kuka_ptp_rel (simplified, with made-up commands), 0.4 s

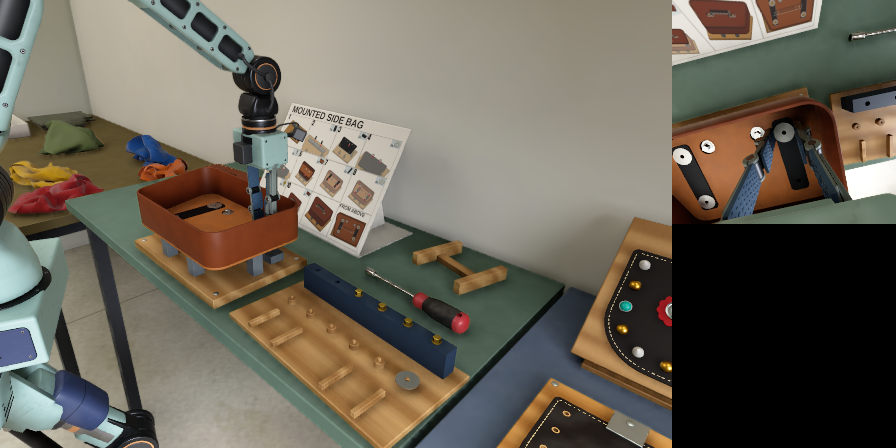R joints -3 20 11 108 -5 52 -6, 471 93 106, 0 0 -100, 38 -93 0, 33. Torso joints 320. Base. Camera 276 -727 477, 36 84 -41, 92 -39 2

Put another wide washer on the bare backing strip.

PTP_REL {A1 -0.04, A2 0.30, A3 -0.05, A4 0.40, A5 -0.09, A6 -0.70, A7 0.07}
GRIP(29.0)
